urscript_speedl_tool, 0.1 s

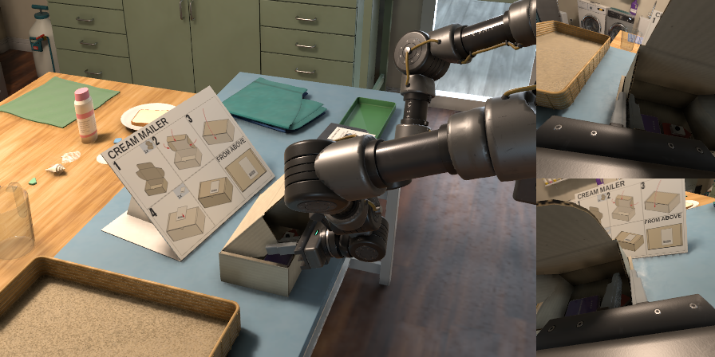R 77 848 1328, -86 40 32, 35 2 93, 16. L -1 869 1129, -89 34 31, 32 -1 95, 2. Base. Camera 982, -1 53 85, 100 1 0

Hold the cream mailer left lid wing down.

speedl(in_tool([-0.010, 0.007, -0.033, 0.06, -0.20, -0.02]), a=5) # right
rq_move(218) # right
speedl(in_tool([0.000, 0.000, 0.000, 0.00, 0.00, 0.00]), a=5) # left
rq_move(254) # left
set_base([0.000, 0.000, 0.00])
